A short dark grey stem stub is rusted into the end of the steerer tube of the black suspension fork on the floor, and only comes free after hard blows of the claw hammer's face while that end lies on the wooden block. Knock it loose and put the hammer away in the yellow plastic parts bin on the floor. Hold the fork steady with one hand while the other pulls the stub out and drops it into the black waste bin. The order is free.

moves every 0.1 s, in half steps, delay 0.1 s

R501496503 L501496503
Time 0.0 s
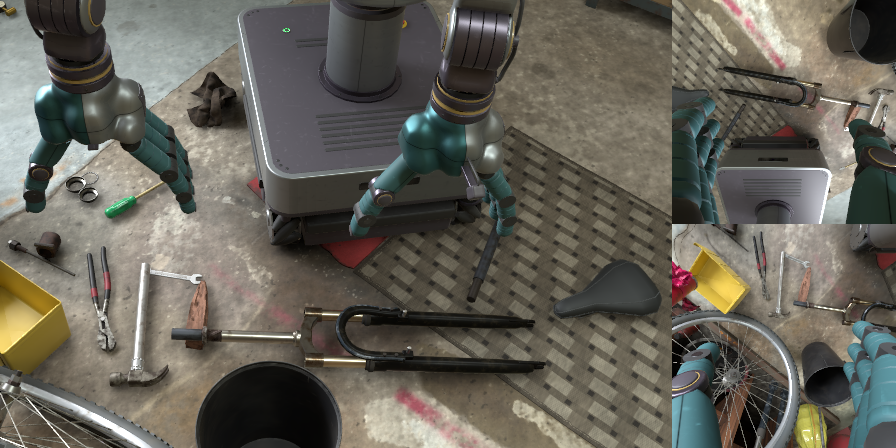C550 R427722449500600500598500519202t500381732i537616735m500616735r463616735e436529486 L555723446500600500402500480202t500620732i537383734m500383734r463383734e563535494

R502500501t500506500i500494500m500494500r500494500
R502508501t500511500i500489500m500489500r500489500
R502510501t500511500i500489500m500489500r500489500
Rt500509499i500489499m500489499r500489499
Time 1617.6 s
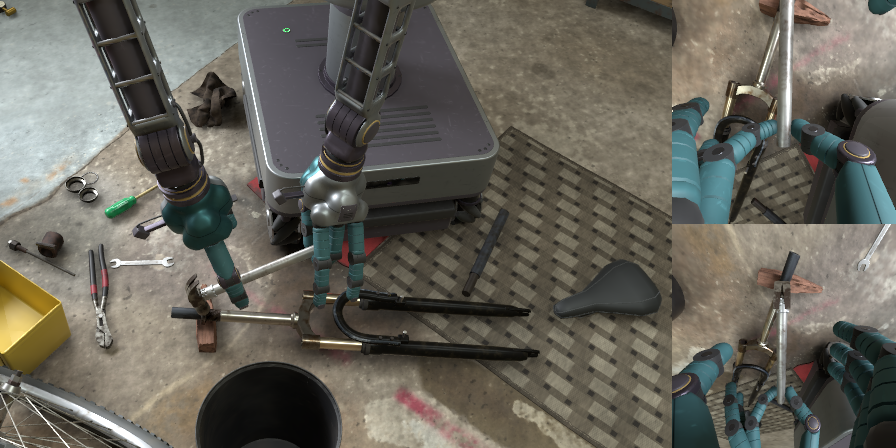C550 R466794472522597509463500593153t500403733i537585734m500585735r463587735e424606499 L511803489485599494463500593014t500523731i537375732m500481734r463376732e542608508

Rt500509499i500488500m500488500r500489500
Rt500510500i500488500m500488500r500487500
Rt500510500i500488500m500488500r500487500
Rt500511500i500488500m500488500r500488500
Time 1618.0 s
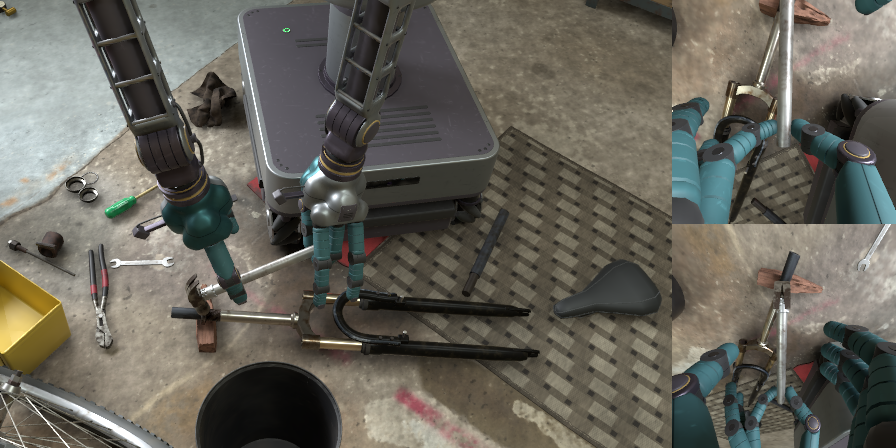C550 R466794472522597509463500593128t500414732i537570734m500570735r463572734e424606499 L511803489485599494463500593014t500523731i537375732m500481734r463376732e542608508

Rt500511500i500488500m500488500r500488500
Rt500511500i500488500m500488500r500488500
Rt500511500i500488500m500488500r500488500
Rt500511500i500488500m500488500r500488500
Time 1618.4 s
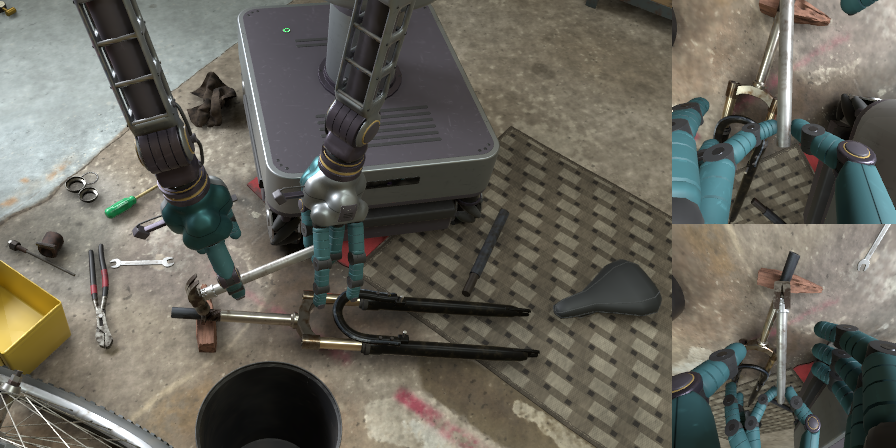C550 R466794472522597509463500593102t500426732i537556734m500556735r463558734e424606499 L511803489485599494463500593014t500523731i537375732m500481734r463376732e542608508

Rt500512500i500488500m500488500r500488500
Rt500512500i500488500m500488500r500488500
Rt500512500i500488500m500488500r500488500
Rt500512500i500488500m500488500r500488500
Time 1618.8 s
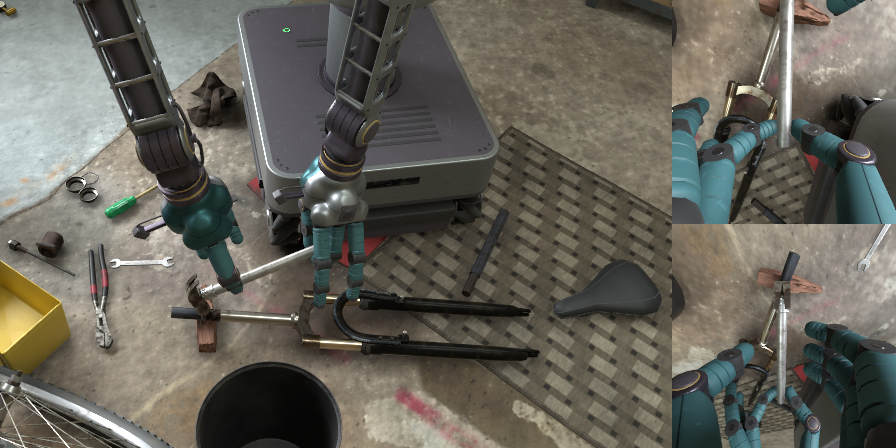C550 R466794472522597509463500593075t500439732i537542734m500542735r463544734e424606499 L511803489485599494463500593014t500523731i537375732m500481734r463376732e542608508

Rt500512500i500495500m500495500r500489500
Rt500512500i500495500m500495500r500495500
Rt500512500i500497500m500497500r500496500
Rt500512500
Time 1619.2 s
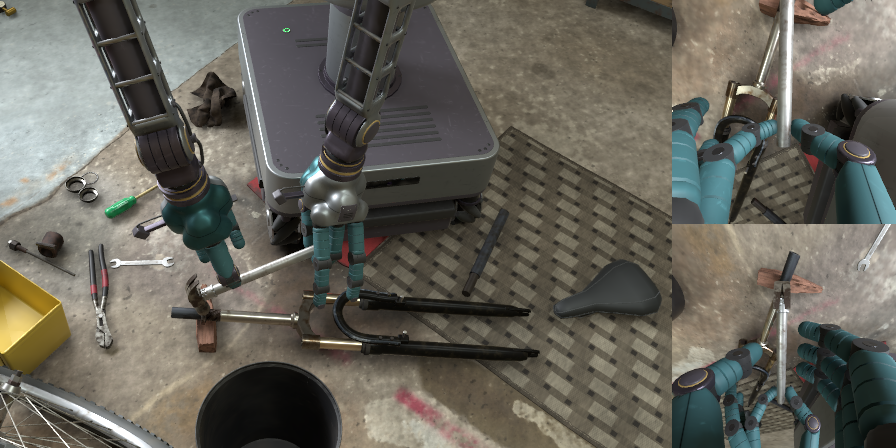C550 R466794472522597509463500593053t500452732i537533734m500533735r463533734e424606499 L511803489485599494463500593014t500523731i537375732m500481734r463376732e542608508

Rt500512500
Rt500503500i500498500m500497500r500498500
Rt500501500i500499500m500499500r500499500
Rt500501500i500501500r500501500
Rt500507498i500498499m500498499r500498499
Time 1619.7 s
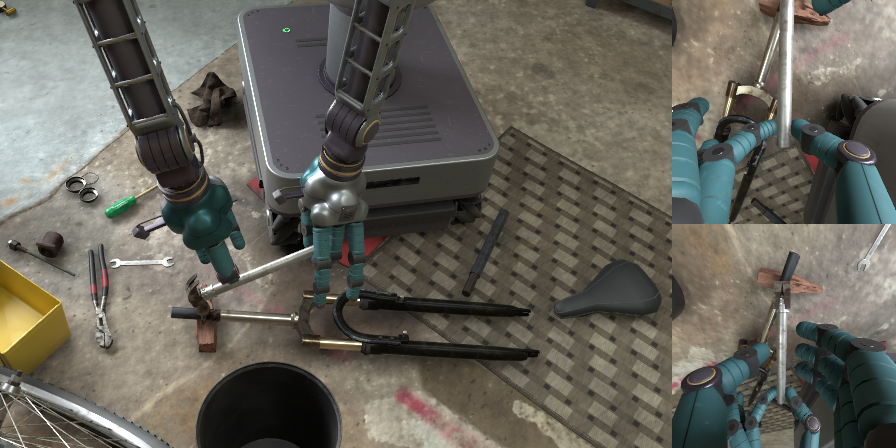C550 R466794472522597509463500593040t500462732i537530734m500530735r463530734e424606499 L511803489485599494463500593014t500523731i537375732m500481734r463376732e542608508

Rt500501500i500501500m500501500r500501500
Rt500501500i500500501m500501500r500500501
Rt500503499i500498500m500499500r500498500
Rt500500501i500501500m500501500r500500501
R502500501t500501500i500499500m500499500r500499500
R506514500t500502500i500498500m500499500r500499500
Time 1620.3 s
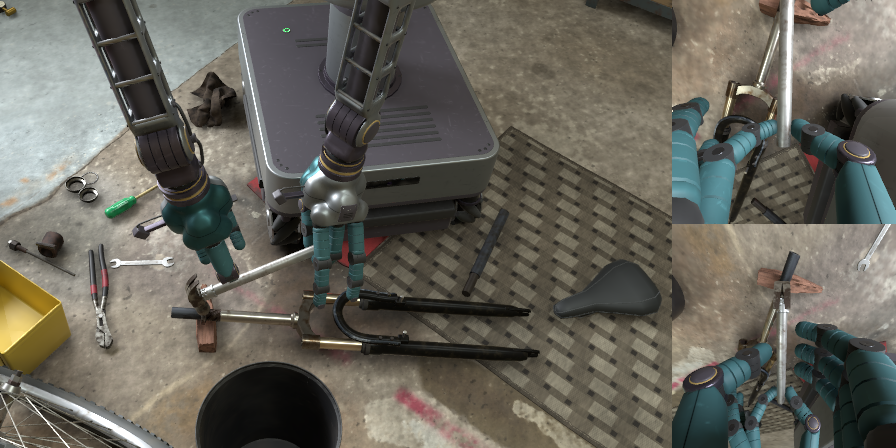C550 R466794472522597509463500593035t500466731i537530734m500530734r463530735e424606499 L511803489485599494463500593014t500523731i537375732m500481734r463376732e542608508

R510528502t500499500i500501500m500501500r500499500
R512542503t500502500i500499500m500499500r500498500
R512548503i500501500m500501500r500501500e530556512
R514548503r500501500e531556513
